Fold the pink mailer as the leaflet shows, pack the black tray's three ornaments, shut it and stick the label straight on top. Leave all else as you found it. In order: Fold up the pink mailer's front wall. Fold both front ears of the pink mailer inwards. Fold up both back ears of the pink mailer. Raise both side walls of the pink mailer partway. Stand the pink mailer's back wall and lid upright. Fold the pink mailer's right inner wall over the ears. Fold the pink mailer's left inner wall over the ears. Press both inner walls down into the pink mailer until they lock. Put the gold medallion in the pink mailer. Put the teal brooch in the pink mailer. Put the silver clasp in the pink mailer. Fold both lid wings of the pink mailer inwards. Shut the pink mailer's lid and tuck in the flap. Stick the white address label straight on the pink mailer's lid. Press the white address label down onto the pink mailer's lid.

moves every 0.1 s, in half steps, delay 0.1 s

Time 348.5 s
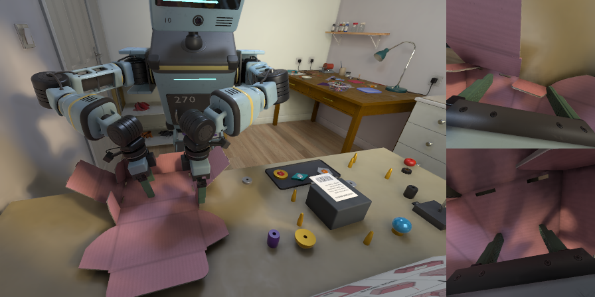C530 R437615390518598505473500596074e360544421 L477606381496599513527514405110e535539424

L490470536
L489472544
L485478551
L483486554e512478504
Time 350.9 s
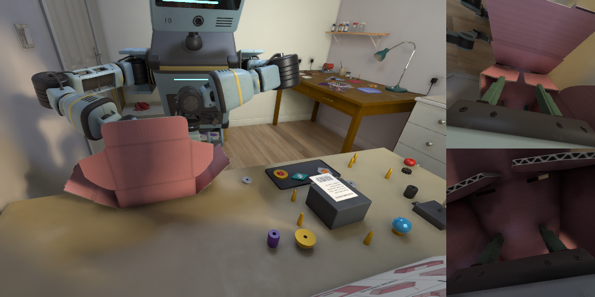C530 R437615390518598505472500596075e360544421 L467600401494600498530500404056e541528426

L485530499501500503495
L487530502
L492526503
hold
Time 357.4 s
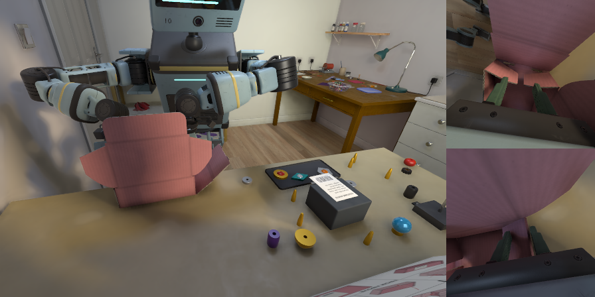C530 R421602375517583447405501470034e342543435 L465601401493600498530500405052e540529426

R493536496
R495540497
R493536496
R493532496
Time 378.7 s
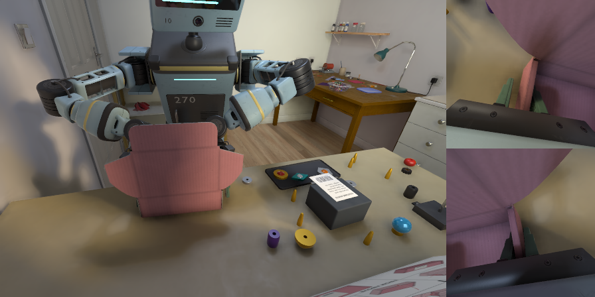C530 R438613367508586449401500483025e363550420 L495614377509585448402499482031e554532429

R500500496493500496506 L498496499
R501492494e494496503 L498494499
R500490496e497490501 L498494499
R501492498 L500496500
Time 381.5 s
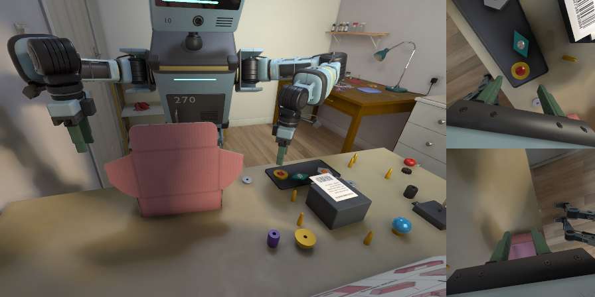C530 R406567373501600500482500598041e353529427 L549599412500600499460499408073e599529469

R498500499500502500500
R500500500
L500500500
hold
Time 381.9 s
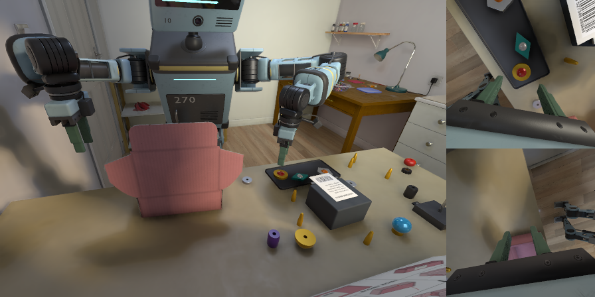C530 R406567373501600500483500599041e353529427 L549599412500600500460500408073e599529469

hold
hold
L501522498500500500496
L502544496
L504562497500502500500
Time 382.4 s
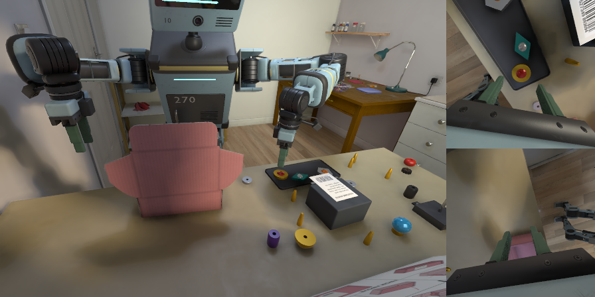C530 R406567373501600500483500599041e353529427 L549602412500600500460500408069e599530468

L503566495
L502556496e497512489
L500538500
L500518500
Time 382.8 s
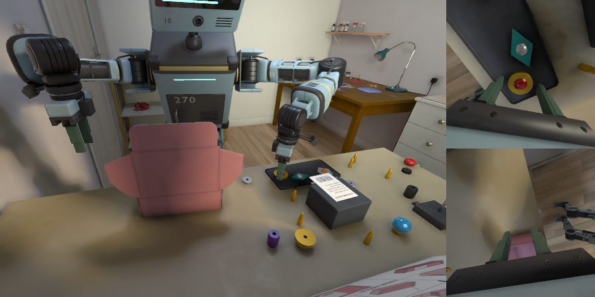C530 R406567373501600500483500599041e353529427 L550615411500600500459500409069e598534466

L500506500
hold
L500500500500500500460
L500500500500500500460
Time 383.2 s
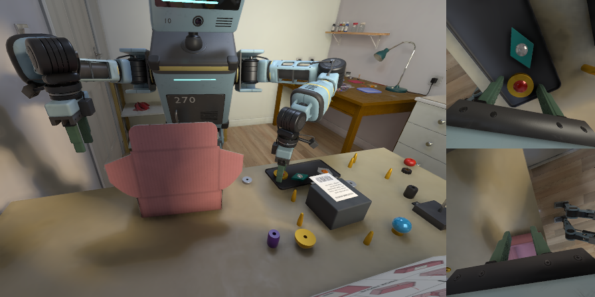C530 R406567373501600500483500599041e353529427 L550616411500600500459500409062e598535465

L500500500500500500460
L500500500500500500466
L500500500500500500490
L500500500500500500490
L500500500500500500490
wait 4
L500478500
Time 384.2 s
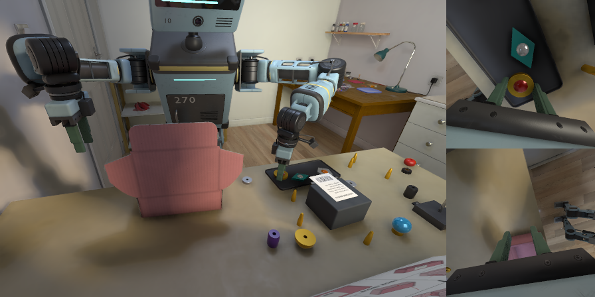C530 R406567373501600500483500599041e353529427 L550616411500600500459500409050e598535465

L500454500
L499432502
L494422499
L468424492501496503500
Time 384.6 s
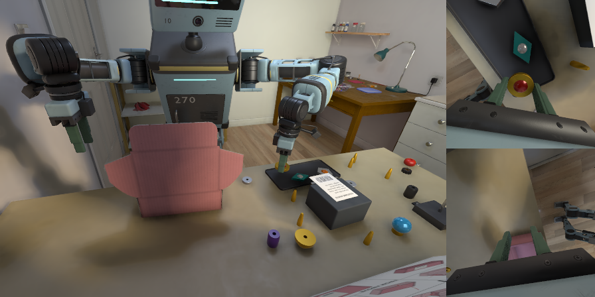C530 R406567373501600500483500599041e353529427 L550605411500600500459500409050e599532467

L437436483500490504500e473464466
L409458475500486504500e454468440
L390476470501482507500e446476431
L383488469500480509500e438482429
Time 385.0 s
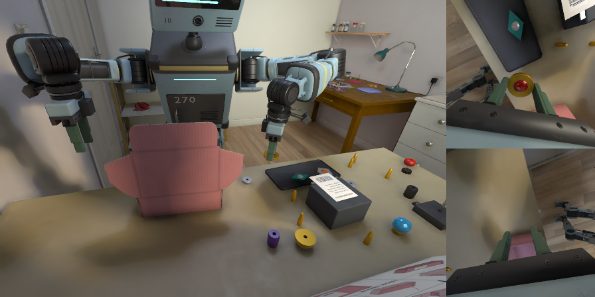C530 R406567373501600500483500599041e353529427 L534593407497600499467499406050e594525460

L383488469500480509500
L382488468500482509500
L382490468501482507500
L382492468501480507500e413494441
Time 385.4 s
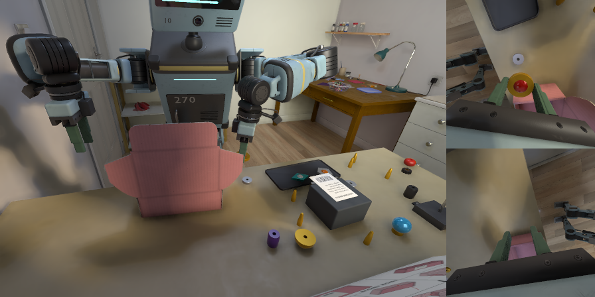C530 R406567373501600500483500599041e353529427 L505591398491600499483498401050e574522441

L384492467500480509500e413492450
L384492467500480509500
L384494467501480507500
L382494466501480507500
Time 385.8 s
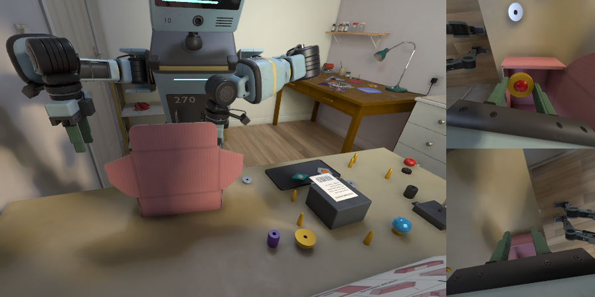C530 R406567373501600500483500599041e353529427 L480589391486599498499498400050e553522430

L384494467503480508500
L386498468502480510500
L394510470501482507500e399514486
L423542474500486504500
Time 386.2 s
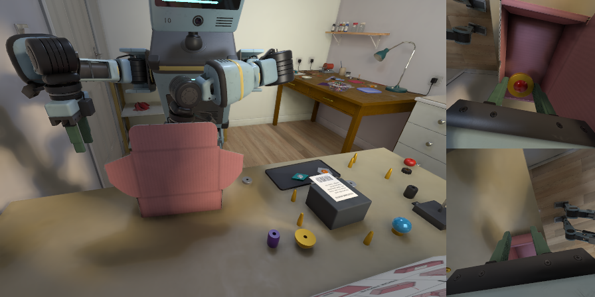C530 R406567373501600500483500599041e353529427 L458589385481598497512500401050e537525426

L458572481500492504500
L487586486
L500584491
L503568495
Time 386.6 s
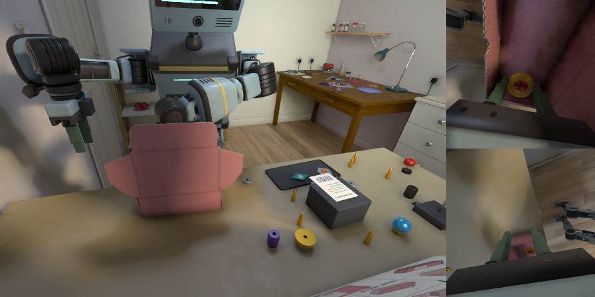C530 R406567373501600500483500599041e353529427 L449604381479598497517501402050e524533424

L502550496
L501538498
L501528498
L500516500
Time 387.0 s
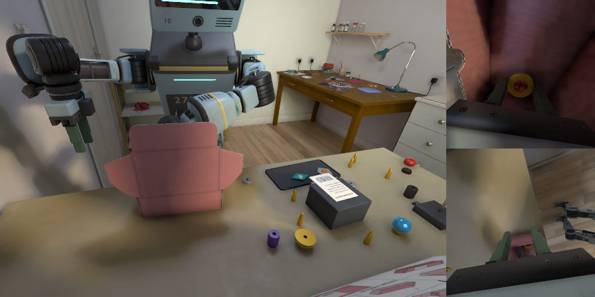C530 R406567373501600500483500599041e353529427 L449615380479598497517500402050e523541424

hold
hold
L500502500500500500513
hold
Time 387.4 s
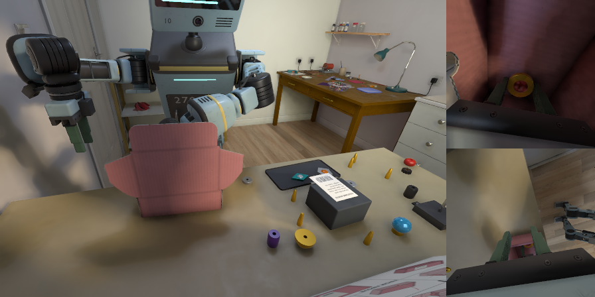C530 R406567373501600500483500599041e353529427 L449616380479598496517500401057e523542424

hold
hold
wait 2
L502488501
L501466503
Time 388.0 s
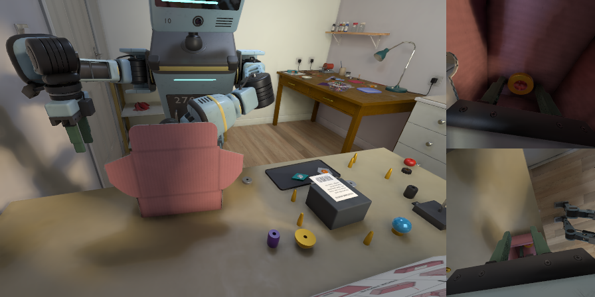C530 R406567373501600500483500599041e353529427 L449616380479598497517500402063e523542424

L500436504
L499406506
L515396510501502498497
Re501500498 L541404517499504497500e545434510
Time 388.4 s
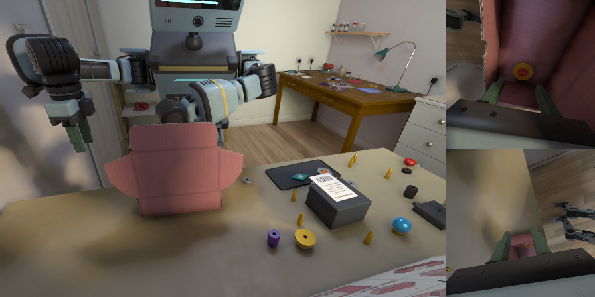C530 R406567373501600500483500599041e353529427 L450597382479598496517500401060e526531424

L572434522499506497500
L602474526498510495500
L618502530499512493500
L622510530501512494500
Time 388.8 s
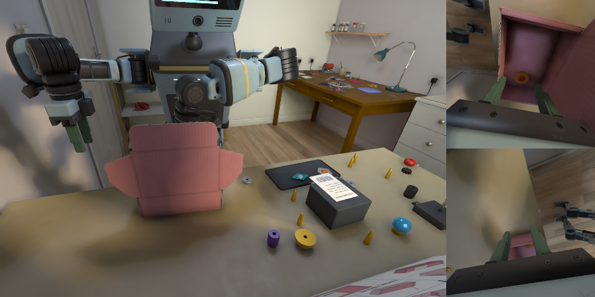C530 R406567373501600500483500599041e353529427 L471589388483598496510498401060e546523428

L623510528501512494495e601494535
L625510529500512491500e597490544
Re499494502 L623510528500514491500e590496547
L621514527500514491500e589508551
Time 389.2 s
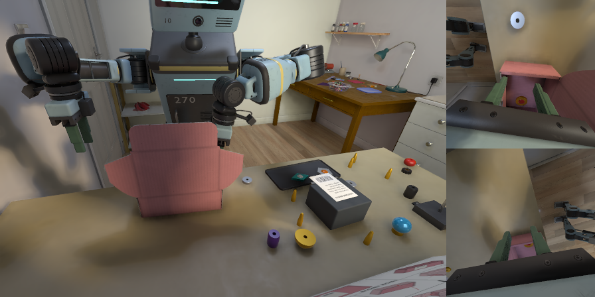C530 R406567373501600501483499599041e353529427 L498591394488599498501498400055e568522437

L620512524499514493500e585504558
L622516525501514494500
L623514523501514494496
L621516523499512493500
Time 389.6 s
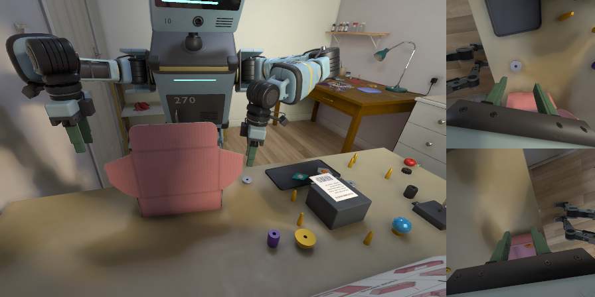C530 R406567373501600500483500599041e353528427 L521593399491600498491498400055e582524447

L621518523500512491500e560514567
L623516523502514492500e553512568
L618514521501514494500e546514567
L607514520501512494500e538518561
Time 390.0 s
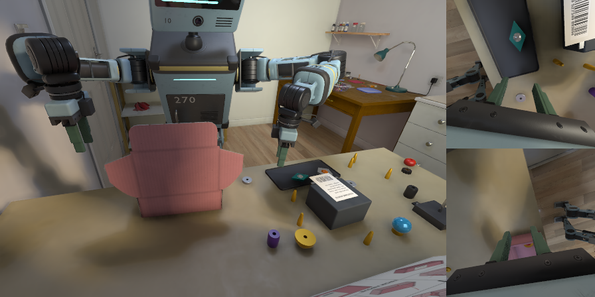C530 R406567373501600500483500599041e353528427 L548597405496600500481499402051e595527462

L587510516501510494500e527512548
L557506512500506496500
L533504506499504497500
L515502501
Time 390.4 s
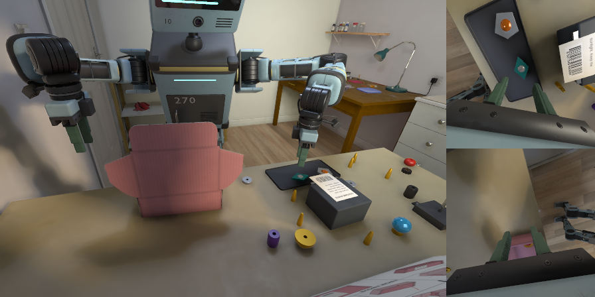C530 R406567373501600500483500599041e353529427 L564599408499600500474500403051e602530474

hold
L500500500
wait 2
L501522498
L505544496
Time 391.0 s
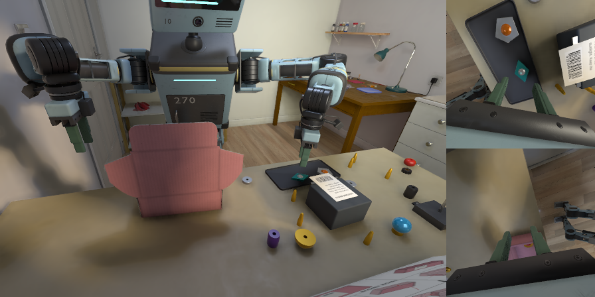C530 R406567373501600500483500599041e353528427 L565599408499600500474500403051e602531475

L505562496501500498500
L505566496
L501556498
L501538498
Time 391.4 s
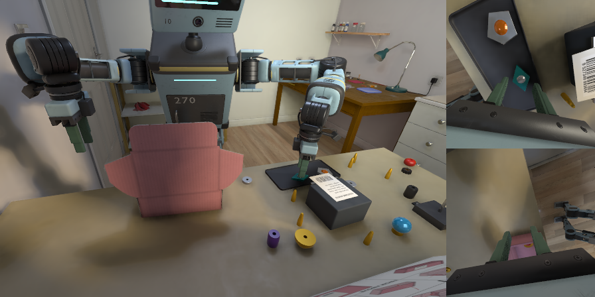C530 R406567373501600500483500599041e353528427 L566613407500600500474500403051e601536471

L500520500
hold
hold
L500500500500500500464
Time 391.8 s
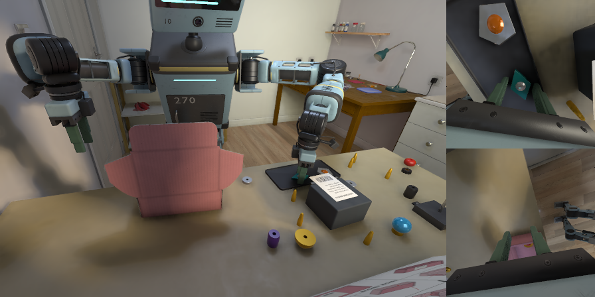C530 R406567373501600500483500599041e353528427 L566616407500600500474500403051e601537471

hold
hold
hold
L500500500500500500490
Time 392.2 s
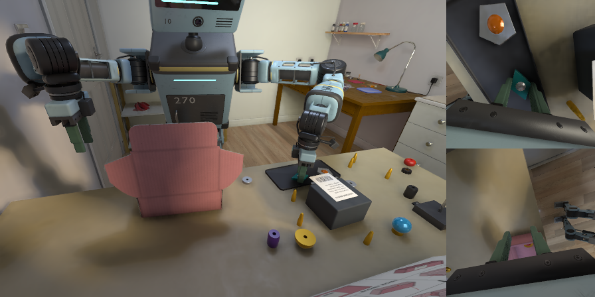C530 R406567373501600500483500599041e353528427 L566616407500600500474500403035e601537471

L500500500500500500490
L500500500500500500490
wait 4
L500478500e500486500
L500456500
L498434499
L494422499
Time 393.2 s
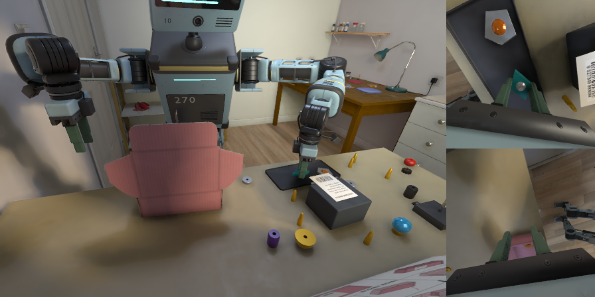C530 R406567373501600500483500599041e353528427 L566610407500600500474500403035e602534472

L468422492500496500500
L437438487502492501500
L408462482502488501500e465466446
L390482477500486500500
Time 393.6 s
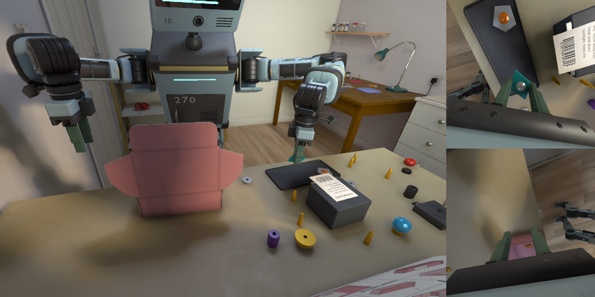C530 R406567373501600500483500599041e353528427 L557595405500600500478500402035e600529470

L382490475500486500500
L380494476501486503500
L380494476499486502500e430482427
L381492477499486502500e422482430
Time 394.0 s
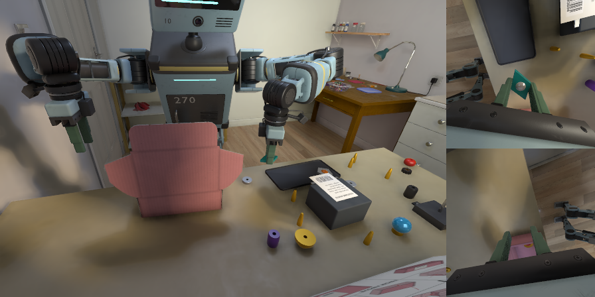C530 R406567373501600500483500599041e353528427 L528593399500600500490500400035e584523449

L382490475499486502500e415488433
L382492475500486500500e409494437
L382492475500484500500e405494444
L382492475499484502500e403496452
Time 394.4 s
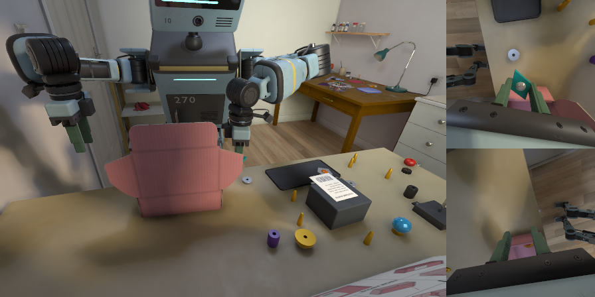C530 R406567373501600500483500599041e353528427 L502591393500600500502500400035e564521436

L381492477499486502500e398498458
L383494478499486502500e396498466
L384498476499486502500
L393508476500488500500
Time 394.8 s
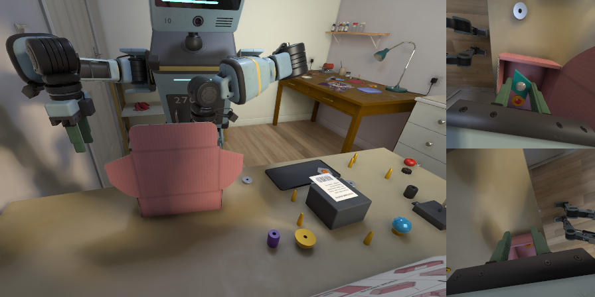C530 R406567373501600500483500599041e353528427 L476590387499600500513500401035e541521427

L425540479500492500500
L461574484499494502500
L488586489
L499582493
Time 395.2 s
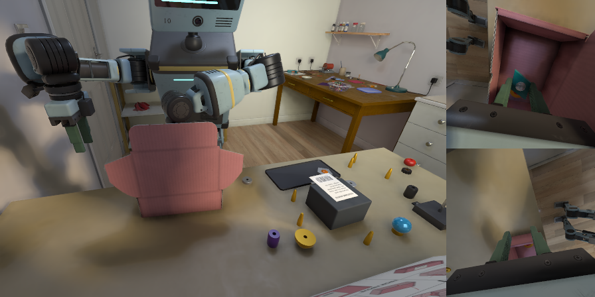C530 R406567373501600500483500599041e353528427 L465603384499600500518501402035e528530424

L502566496
L501550498
L501538498
L500530500
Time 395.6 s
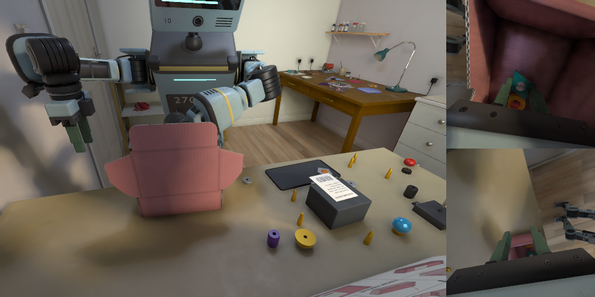C530 R406567373501600500483500599041e353528427 L465614383499600500517500402035e527536424

L500514500
L500504500
hold
hold
L501500498500500500517
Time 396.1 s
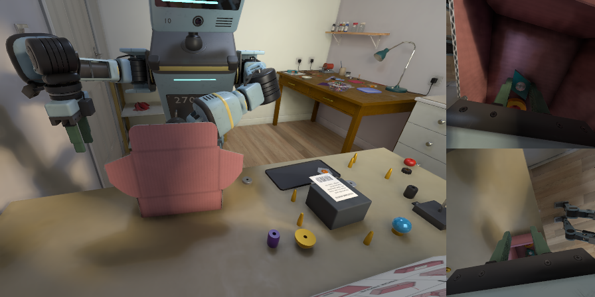C530 R406567373501600500483500599041e353528427 L465617383499600500517500402035e527538424

hold
hold
hold
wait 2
L500488500
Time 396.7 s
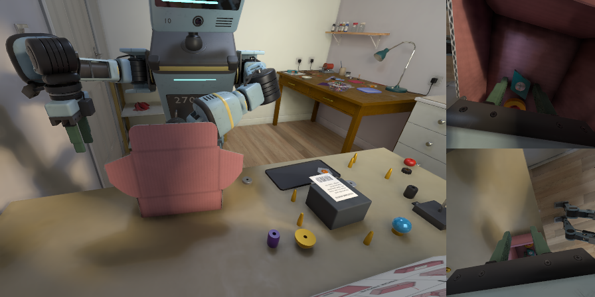C530 R406567373501600500483500599041e353528427 L465617383499600500517500402052e527538424

L501468503
L500438504
Re499500502 L499408506e508442506
Re500502500 L512396511500496500500e522432509
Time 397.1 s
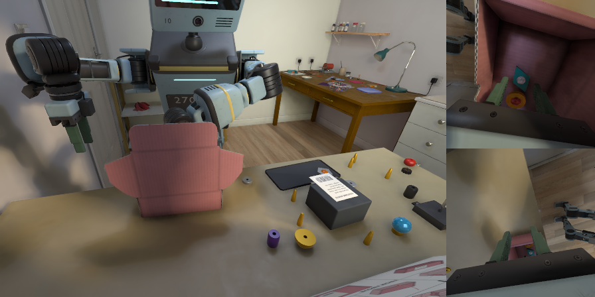C530 R406567373501600500483500599041e353528427 L465604384499600500517500402052e529531424

L536402517500490500500e549438514
L569432523502480501500e572450517
L598470528502472501500
L616500533503466499504
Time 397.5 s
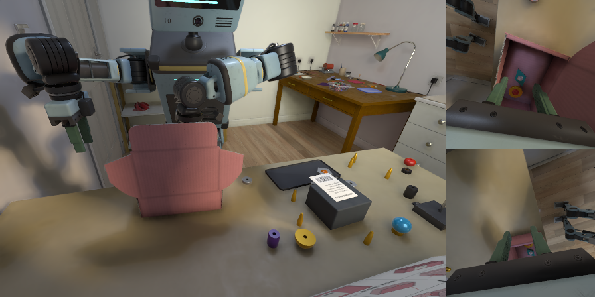C530 R406567373501600501483500599041e353529427 L479589389499600500531500405052e544519429

L620506533501464498500
L621508531501464498500
L619508531501464498500e599494552
L620510529503462499505e594496558
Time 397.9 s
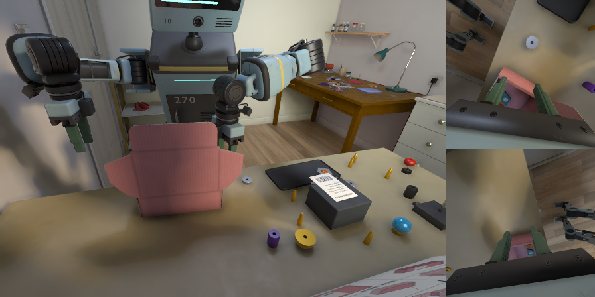C530 R406567373501600500483500599041e353529427 L502590395499600500553500415056e562518435

L621510527502460501500e588498564
L619512526501460498500e586506569
L619512526501460498500e577514569
L620512524501458498504e572518574
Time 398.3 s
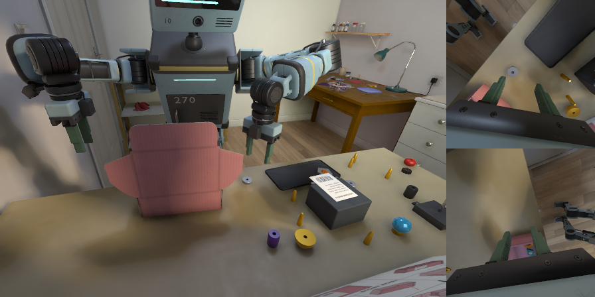C530 R406567373501600500483500599041e353529427 L528593402499600500576500435061e582518450

L620512524501458498500e568522578
L620514524500458500500e562534580
L620512524500458500500e555538580
L620512524501458498505
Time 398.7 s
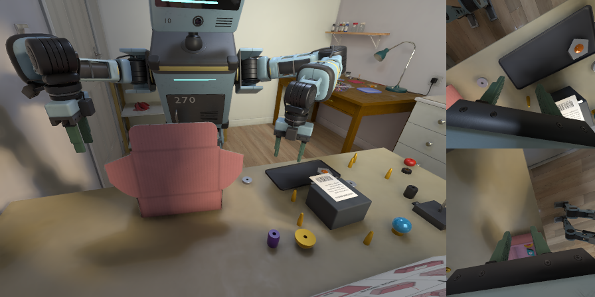C530 R406567373501600500483500599041e353529427 L558596408499600499594501466065e600526471

L622512525501458498500
L616512524501460498500
L606512521501462498500
L582508516500470500500
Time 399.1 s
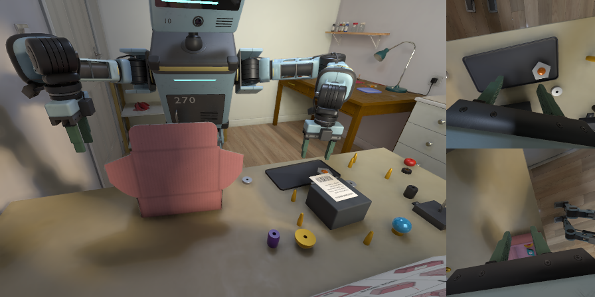C530 R406567373501600500483500599041e353529427 L580598413500600500600500493070e606531483

L555506511500480500500
L533504506501490498500
L517502502501496498500
L504500500500498500500
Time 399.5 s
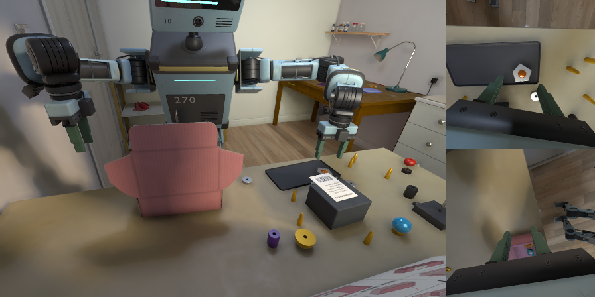C530 R406567373501600500483500599041e353529427 L591599415500600500600500506070e608534490

hold
hold
L500500500
L500502500500500500495
L499520502500502500500
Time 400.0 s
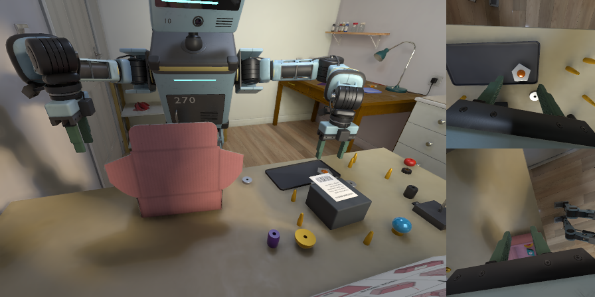C530 R406567373501600500483500599041e353529427 L591599415500600500600500507070e608534490

L499542502500504500500
L497560501500504500500
L497566501500504500500
L497556501
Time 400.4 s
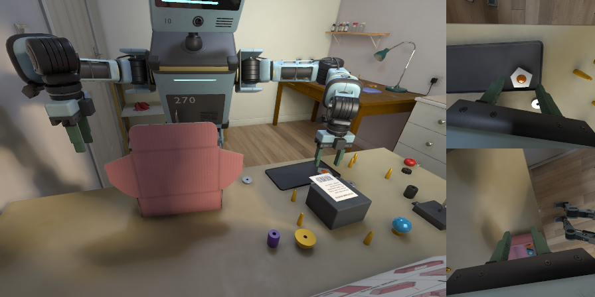C530 R406567373501600500483500599041e353529427 L591611416500600501600500504065e607537488

L500540500
L500520500
hold
hold
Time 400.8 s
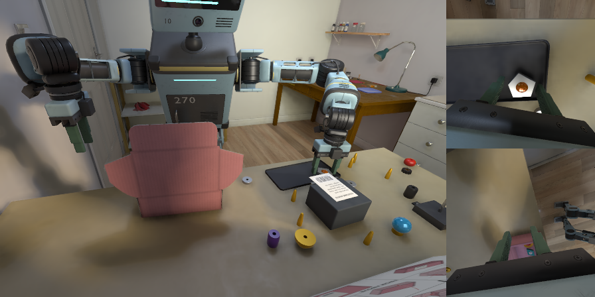C530 R406567373501600500483500599041e353529427 L591616416500600501600500504065e607538487

L500500500500500500460
L500500500500500500460
L500500500500500500460
L500500500500500500490
